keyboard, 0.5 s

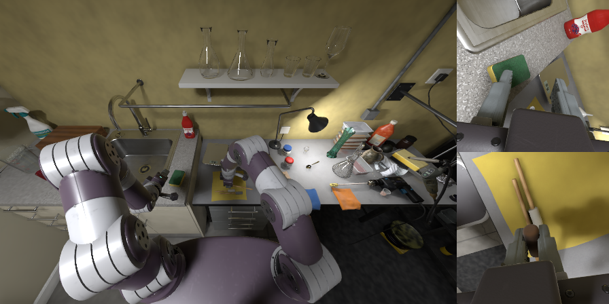R 2 789 453, 0 100 8, 9 -8 99, 17. L -311 616 395, -12 57 82, 58 -63 52, 51. Base. Head 0 48. Camera 1695, 0 74 67, 100 0 0

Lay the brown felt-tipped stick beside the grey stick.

R> a35 f35 w16 k1 q3 l8 x5
